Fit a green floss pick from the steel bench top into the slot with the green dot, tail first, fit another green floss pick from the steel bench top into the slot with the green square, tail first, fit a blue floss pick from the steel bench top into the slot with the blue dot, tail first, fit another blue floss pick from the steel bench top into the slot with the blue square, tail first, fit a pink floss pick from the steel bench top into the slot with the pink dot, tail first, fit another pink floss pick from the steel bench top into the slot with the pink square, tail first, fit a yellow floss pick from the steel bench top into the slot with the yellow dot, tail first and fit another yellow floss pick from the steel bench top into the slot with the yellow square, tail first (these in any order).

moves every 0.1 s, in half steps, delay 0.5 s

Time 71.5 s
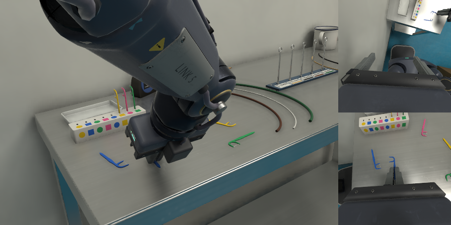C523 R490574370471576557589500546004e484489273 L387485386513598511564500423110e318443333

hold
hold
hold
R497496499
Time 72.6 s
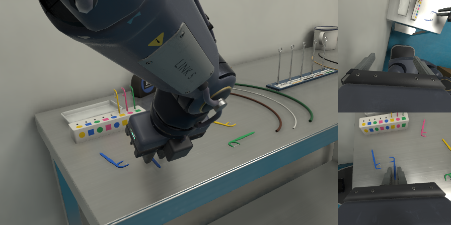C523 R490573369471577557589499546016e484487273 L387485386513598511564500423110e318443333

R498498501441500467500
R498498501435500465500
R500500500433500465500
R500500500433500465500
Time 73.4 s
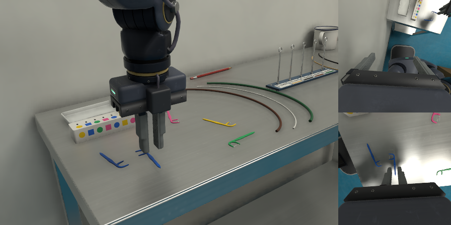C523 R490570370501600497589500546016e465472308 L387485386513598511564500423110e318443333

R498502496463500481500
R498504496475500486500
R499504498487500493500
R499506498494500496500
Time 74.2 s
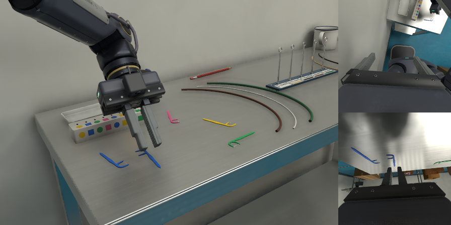C523 R490570370532571438589500546016e447493341 L387485386513598511564500423110e318443333

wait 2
R501510497500502500500
R501520497501504502500
R501520497
R499512498
hold
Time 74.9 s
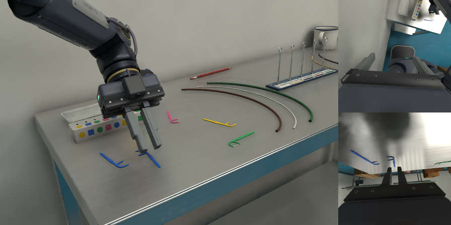C523 R490571370533571437589500546016e447493342 L387485386513598511564500423110e318443333

hold
hold
R499502498500500500484
hold
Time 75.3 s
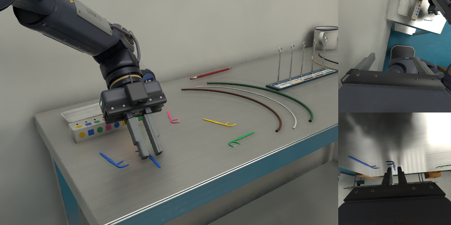C523 R490574370531571437590500544016e447496342 L387485386513598511564500423110e318443333

hold
hold
hold
hold
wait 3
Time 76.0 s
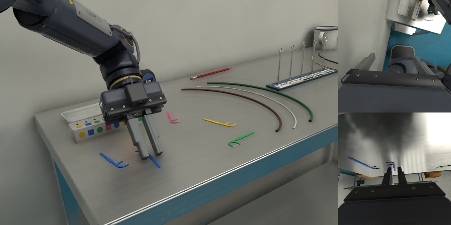C523 R490574370531571437590500544006e447496342 L387485386513598511564500423110e318443333

hold
R498494496
R499486498
R498470501503502496500
R496458504507504492500
R488454513519510484500
R482452522530514476500
R473452531545522464500
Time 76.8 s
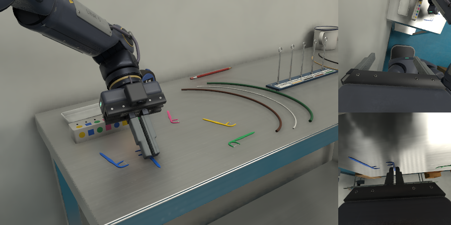C523 R490573370531571437590500544005e447495342 L387485386513598511564500423110e318443333

R469454540555528459500
R464454548567534459500
R463460550573538463500
R461470551579542466500
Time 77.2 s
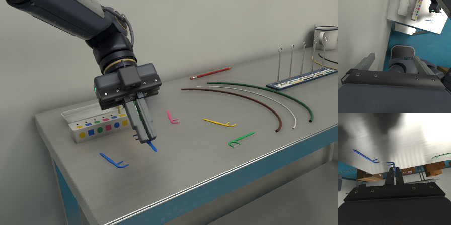C523 R488565373535575444592485537005e444486339 L387485386513598511564500423110e318443333

R463484550580540473500
R464492552582540481500
R463498550583540487500
R463500550582538494500
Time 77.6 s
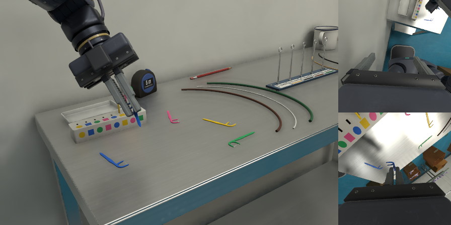C523 R481556383549582470586449500005e435470334 L387485386513599511564500423110e318443333

R464498548580534498500
R469500540570528505500
R474504533557522507500
R484514522541516506500
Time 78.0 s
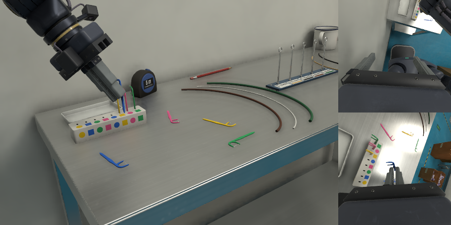C523 R473554394558581503569453445005e423461330 L387485386513599511564500423110e318443333

R488526513527510504500
R496524504
R498516501
R499508498
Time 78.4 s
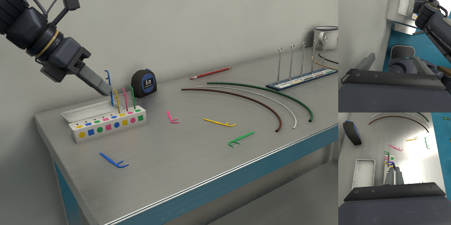C523 R467554403561574530555489417005e410460330 L387485386513599511564500423110e318443333

R499502498502500499500
hold
hold
hold
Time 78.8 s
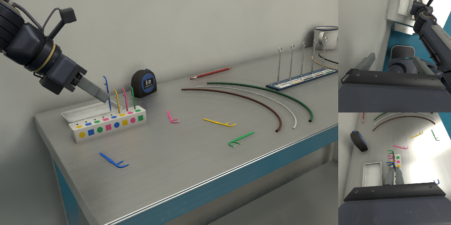C523 R465559405561571536551500414005e403463334 L387485386513598511564500423110e318443333

hold
hold
R500502496
R500504496501500502500
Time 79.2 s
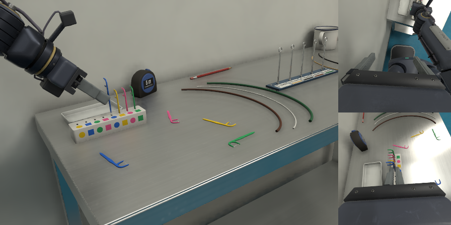C523 R465560405561571536551500414005e402464334 L387485386513598511564500423110e318443333

R501508497
R501508497
hold
R499500498
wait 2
R499508498
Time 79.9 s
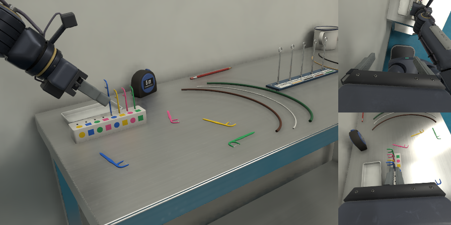C523 R466561405560571536551501414005e402465335 L387485386513598511564500423110e318443333

R499516498
R499520498
R498520496
R499514498
R501508497
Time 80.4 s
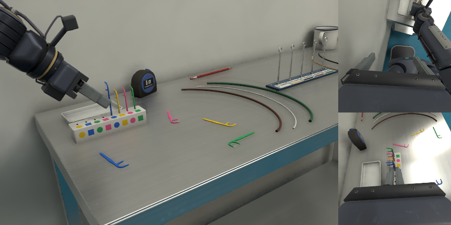C523 R466562405560571536551501414005e402465335 L387485386513598511564500423110e318443333

R501502497
hold
hold
R499498498500502500511
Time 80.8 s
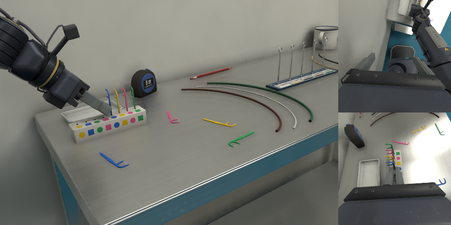C523 R465566405560571536551501414005e400469338 L387485386513598511564500423110e318443333

hold
R499498498500500500500
hold
hold
hold
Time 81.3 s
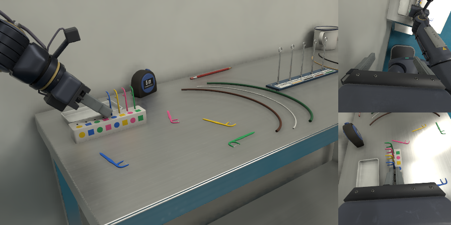C523 R466567405560571536551501414005e400469338 L387485386513598511564500423110e318443333

hold
hold
R494492492
R487480488e499482485
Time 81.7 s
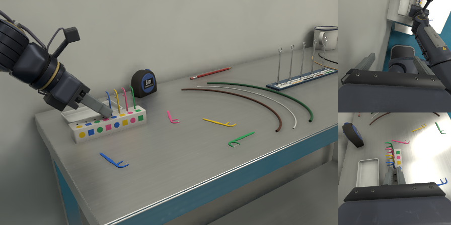C523 R465567405561571536550501414016e400469338 L387485386513598511564500423110e318443333

R483458488e507466470
R484440490e517454458
R495430494498494501500
R509430500496488502500
R527454509496476504500
R539480516494464505500
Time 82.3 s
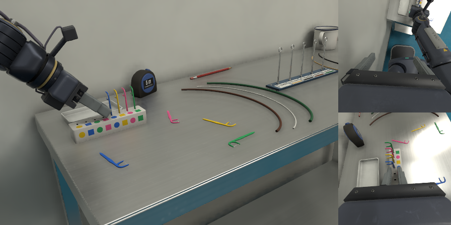C523 R464564404561571536550501414016e400465335 L387485386513598511564500423110e318443333

R552494518494452505500
R556496521495446507500
R558498522496444506500
R561496523499442503500
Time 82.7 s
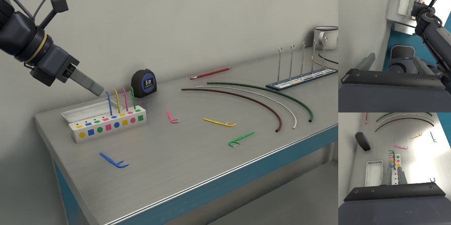C523 R464551404558572539556500417016e410456326 L387485386513598511564500423110e318443333

R558498522503442501500
R556500523505440502500
R563502526509436500500
R563520522511442499500
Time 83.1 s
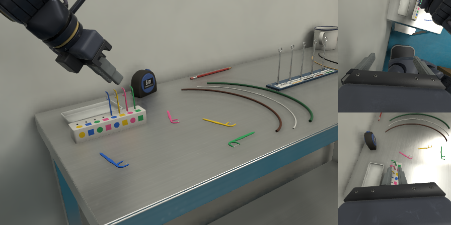C523 R473550408541576550577499437016e430456320 L387485386513598511564500423110e318443333

R551550517513452498500
R533576512511466499500
R517590507506480499500
R504578504504490498500
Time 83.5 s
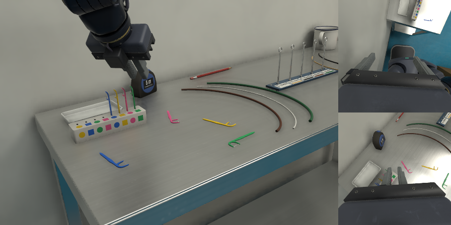C523 R485550413517577562596500474016e464470307 L387485386513598511564500423110e318443333

R499550503502496499500
R500522500
hold
hold
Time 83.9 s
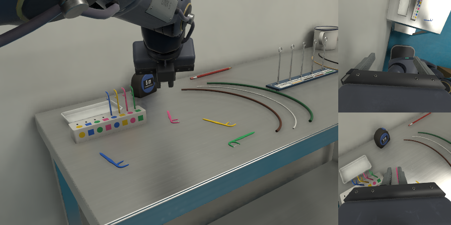C523 R497559416494572570600501508016e482498302 L387485386513598511564500423110e318443333

hold
R497498499
hold
hold
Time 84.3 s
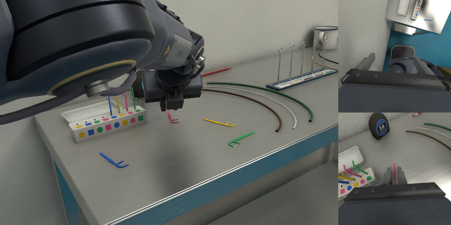C523 R498571417491571570599500513016e484507303 L387485386513598511564500423110e318443333

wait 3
R497510499
R498520501
R498520501
R500510500
R499504498
hold
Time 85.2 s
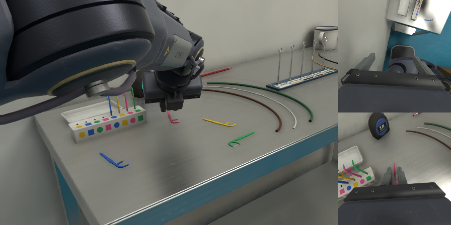C523 R497571417491571570599500513016e484508303 L387485386513598511564500423110e318443333

hold
R499500498500500500484
hold
hold
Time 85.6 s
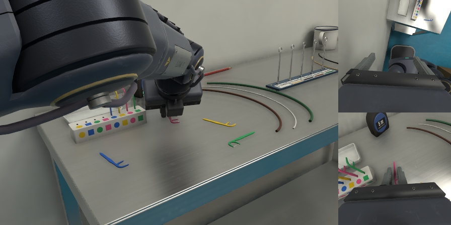C523 R497574417491571570599500513016e484510304 L387485386513598511564500423110e318443333

hold
hold
hold
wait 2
R497488499
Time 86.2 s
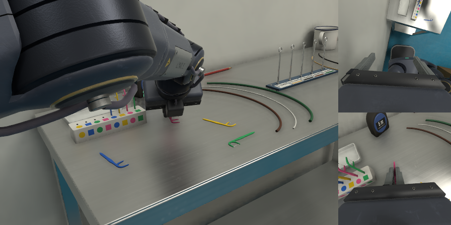C523 R497574417491570571599500513005e484510303 L387485386513598511564500423110e318443333

R497472499
R497444499
R497426499498498496500e494462492
R492412497499494489500
R486414494498488479500
R477416489497480463500
R469422487494472449500
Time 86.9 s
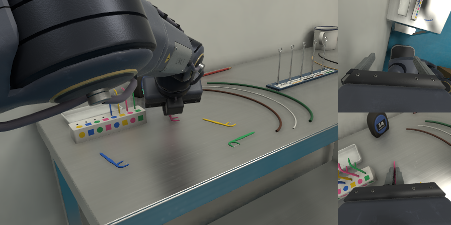C523 R497571417491571570599500513005e484506303 L387485386513598511564500423110e318443333

R461444484491464437500
R455470482487460430500
R454488481483456426500
R452494480478454426500
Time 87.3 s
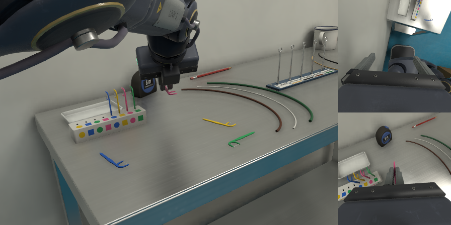C523 R496554417495572569598489518005e481493301 L387485386513598511564500423110e318443333

R451498478472452427500e446446523
R453498479469456430500e450458525
R452498480464454429500
R452498480459454433500
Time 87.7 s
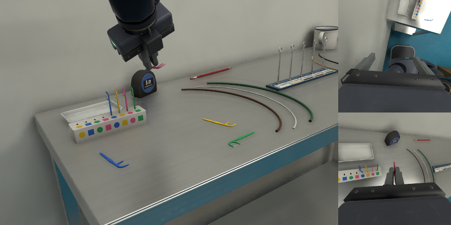C523 R487544413512576564575451544005e472476301 L387485386513599511564500423110e318443333

R452498480457456437500
R453500479453456439500
R456500480452460446500
R460502482456464453500
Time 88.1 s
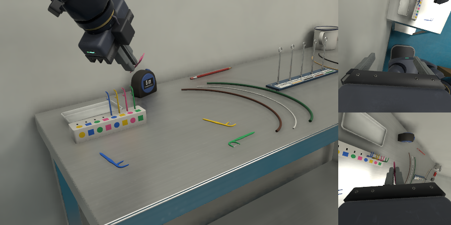C523 R477544409532577556522437574005e461466306 L387485386513599511564500423110e318443333

R469514487464472464500
R479532490474482475500
R487556493484490486500e495528538
R493572495492494493500
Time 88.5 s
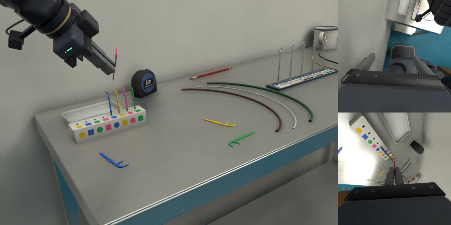C523 R468544405550574544471466590005e450462313 L387485386513599511564500423110e318443333

R496560497496498497500
R496534497
R499514498
hold
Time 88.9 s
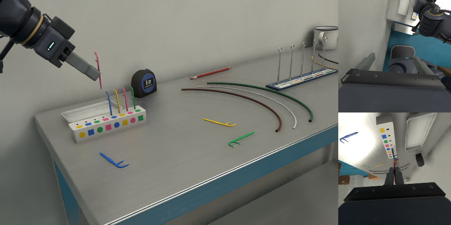C523 R462548403560571537451497587005e446464320 L387485386513598511564500423110e318443333

hold
R499498498
hold
hold
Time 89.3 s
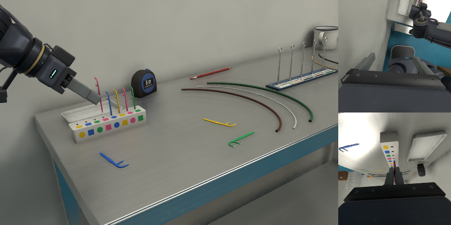C523 R461559403561571536449500586005e446468325 L387485386513598511564500423110e318443333

hold
hold
R499502498
R499504498
R499508498
R499508498
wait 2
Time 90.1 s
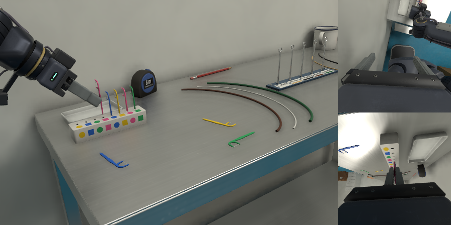C523 R461560403561571536449500586005e446468325 L387485386513598511564500423110e318443333

hold
R499508498
R499516498
R499522498
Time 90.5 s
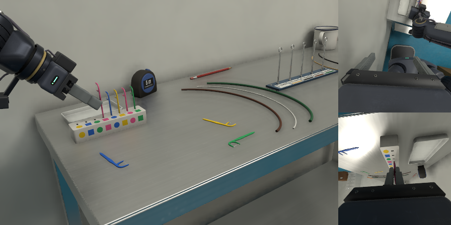C523 R462561403561571536449500586005e446469326 L387485386513598511564500423110e318443333

R499520498
R499516498
R499508498
hold
R499500498
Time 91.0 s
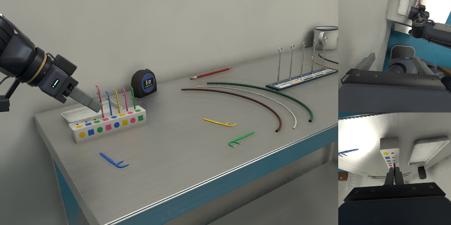C523 R461564403561571536449500586005e446471327 L387485386513598511564500423110e318443333

hold
hold
R499500498500500500511
hold
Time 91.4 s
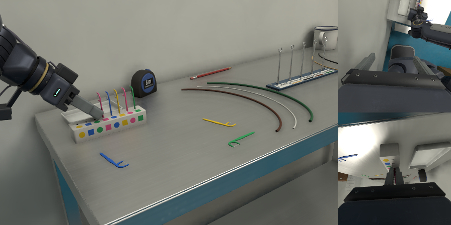C523 R461567403561571536449500586005e446472328 L387485386513598511564500423110e318443333

hold
hold
hold
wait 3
R493492495
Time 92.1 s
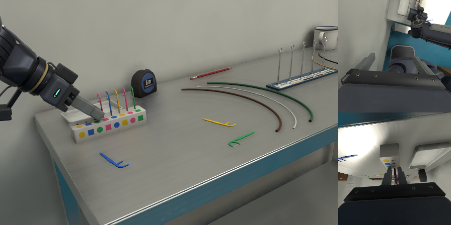C523 R461567403561571536449500586016e446472328 L387485386513598511564500423110e318443333

R487480491
R483458488
R487440488
R500432491
R519434493
R546454488e524482459
R571474484
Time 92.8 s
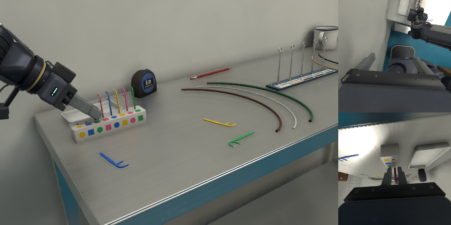C523 R460564402561571536449500586016e445469326 L387485386513598511564500423110e318443333

R596490481500498500500
R618496476500496500500
R630498472
R633498471502496499500
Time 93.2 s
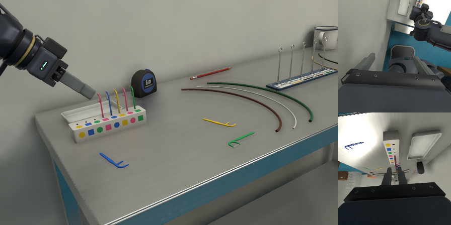C523 R461551400561571536449500586016e446463318 L387485386513598511564500423110e318443333

R638498471
R638500471500496500500
R629502475e549532468
R620510475500498500500
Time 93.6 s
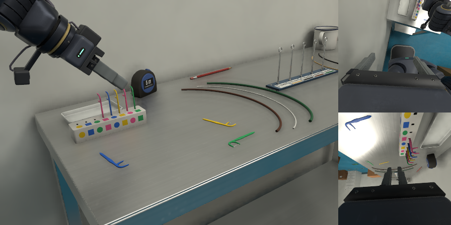C523 R479549397560571536448500586016e453463312 L387485386513598511564500423110e318443333

R599536479502498499500
R575562484502498499500
R546582490
R522582495
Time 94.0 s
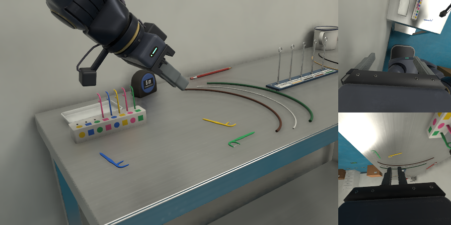C523 R511549390559571538446500584016e465468302 L387485386513598511564500423110e318443333

R507564496
R500534500
R497512499
hold
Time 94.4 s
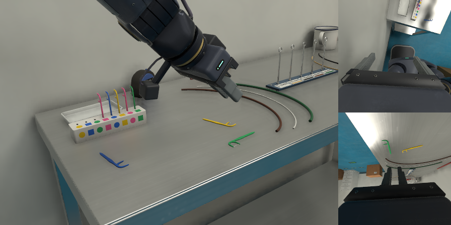C523 R530557387559571539445500583016e471475301 L387485386513598511564500423110e318443333

hold
hold
hold
hold
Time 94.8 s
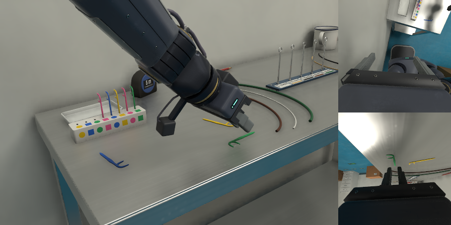C523 R533571386559571539445500583016e474482305 L387485386513598511564500423110e318443333

hold
R498510501
R498520501500498500500
R498518501
R499510498
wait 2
R497502499500500500484
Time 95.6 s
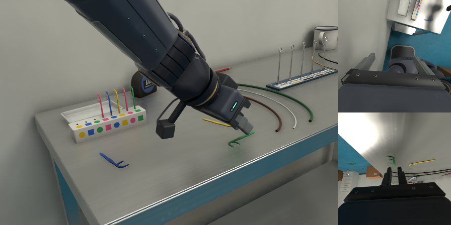C523 R533573386559571539445500583016e474484306 L387485386513598511564500423110e318443333

hold
hold
hold
hold
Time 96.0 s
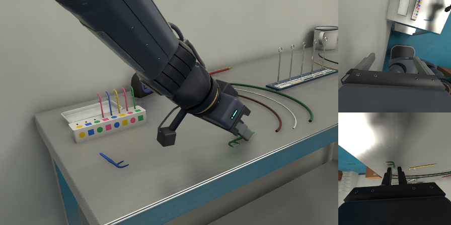C523 R533574386559571540444500583016e474484306 L387485386513598511564500423110e318443333

hold
hold
hold
R498488501
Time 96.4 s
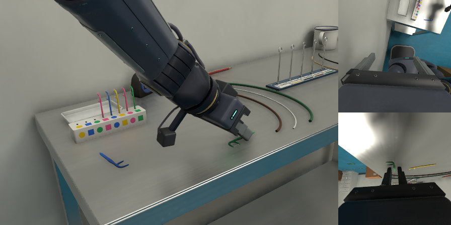C523 R533574386559570540444500583011e474484306 L387485386513598511564500423110e318443333

R497474499e499490489
R497448499e495478482
R496430497503502501500e491468478
R487420502507510505500e486462478
R479418504513518509500
